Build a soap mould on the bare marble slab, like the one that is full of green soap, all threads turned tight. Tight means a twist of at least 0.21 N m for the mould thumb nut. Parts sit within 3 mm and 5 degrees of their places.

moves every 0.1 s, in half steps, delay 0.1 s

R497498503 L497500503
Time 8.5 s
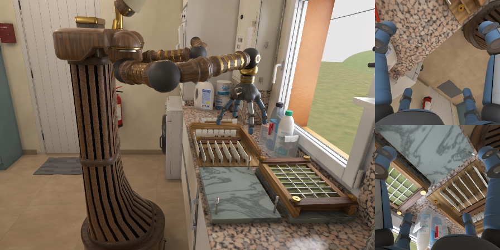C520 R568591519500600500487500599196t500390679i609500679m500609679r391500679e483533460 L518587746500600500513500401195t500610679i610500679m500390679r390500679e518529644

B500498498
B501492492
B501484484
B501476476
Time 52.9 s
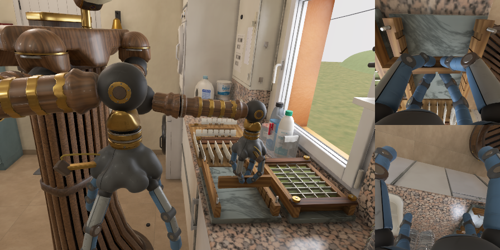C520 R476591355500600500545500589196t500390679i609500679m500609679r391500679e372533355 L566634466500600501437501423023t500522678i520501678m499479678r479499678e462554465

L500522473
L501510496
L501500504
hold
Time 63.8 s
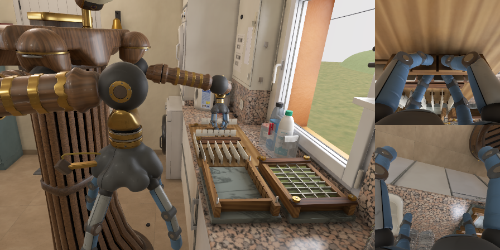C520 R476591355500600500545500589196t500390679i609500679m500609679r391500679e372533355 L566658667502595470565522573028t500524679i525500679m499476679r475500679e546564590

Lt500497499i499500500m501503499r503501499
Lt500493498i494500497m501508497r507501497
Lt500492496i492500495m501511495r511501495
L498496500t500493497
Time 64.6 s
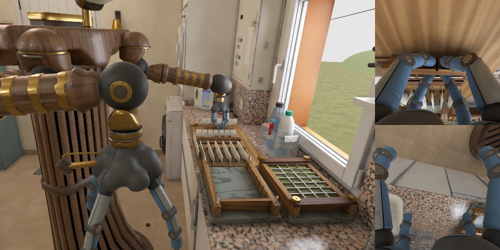C520 R476591355500600500545500589196t500390679i609500679m500609679r391500679e372533355 L566654667502595470565522573022t500521679i521502677m499480678r479498678e547562589

L506404544500528500500i495496498e499452539
L505406538500546500500e497462533
L497426497502562500500r507504497e505480485
L488444447504572499500e514486425
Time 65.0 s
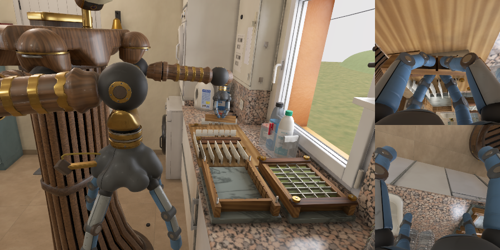C520 R476591355500600500545500589196t500390679i609500679m500609679r391500679e372533355 L568634675496595470578522559022t500521679i521502678m499480678r479498678e547553596

L481460408504576499500e515500386
L479466390502578500500t500494497i495495497m503506497r507505496e510502362
L479476382502576500500e499506352
L480484377500572500500e487512345
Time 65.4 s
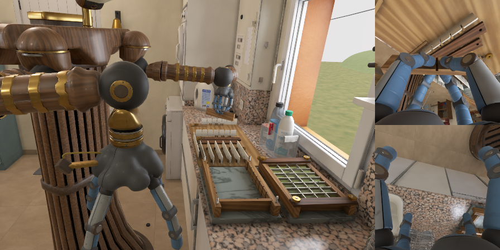C520 R476591355500600500545500589196t500390679i609500679m500609679r391500679e372533355 L564625659483596479598519509022t500521679i521502678m498480678r479498678e549551574

L485486378500566500500e478504349
L488498377500562500500e466512352
L498500375500558500500i495495498m504507497r507506497e455512356
L505506376500554500500e450510370
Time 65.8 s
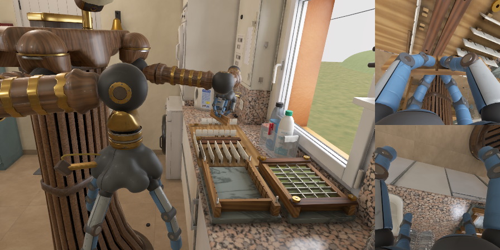C520 R476591355500600500545500589196t500390679i609500679m500609679r391500679e372533355 L561622633477597491590518460022t500521679i521501677m498479678r479498678e544552542

L512514380500550500500e444514379
L516512381498546500500e440510389
L518510383498546500500e438506401
L518512383498548498500e434512408
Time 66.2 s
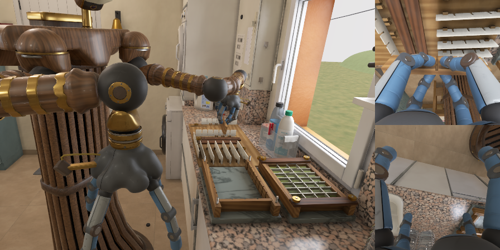C520 R476591355500600500545500589196t500390679i609500679m500609679r391500679e372533355 L563624606476597501568517429022t500521679i521501678m499479678r479499678e532554514

L516508383500550498500e426510408
L511504385500554498500e420502412
L502500383498560498500
L496494382496566499500
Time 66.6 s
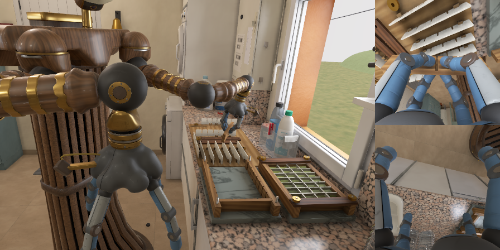C520 R476591355500600500545500589196t500390679i609500679m500609679r391500679e372533355 L567626580479597510536517408022t500521679i521501678m499479678r479499678e515556494

L489490381496570499500e403500426
L484490383496572499500e396496429
L480498386496574499500m505506497r507506497e393494436
L477510392496574499500e396506448
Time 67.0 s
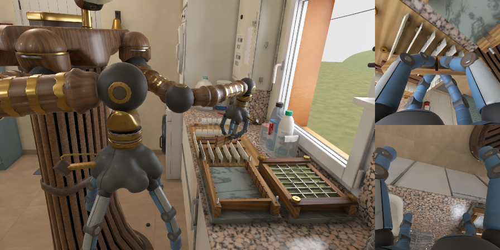C520 R476591355500600500545500589196t500390679i609500679m500609679r391500679e372533355 L565625554488598517484515402022t500521679i521501678m499479678r479499678e493556477

L478532404496566499500t500493496e409516461
L481554424496554499500e424530474
L488560458498532500500e457536489
L497550486498512500500e485526499
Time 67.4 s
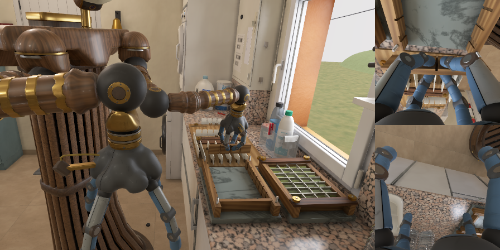C520 R476592355500600500545500589196t500390679i609500679m500609679r391500679e372533355 L560632532497598519439513422022t500521678i521501678m499479678r479498678e472559468

L498530502e500512502
Le502506502
hold
hold
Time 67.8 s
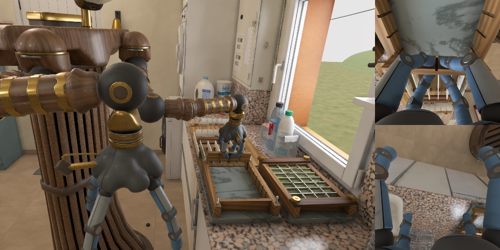C520 R476591355500600500545500589196t500390679i609500679m500609679r391500679e372533355 L560639530498598518435513425022t500521678i521501678m499479678r479498678e470563468

hold
hold
L501500504
hold
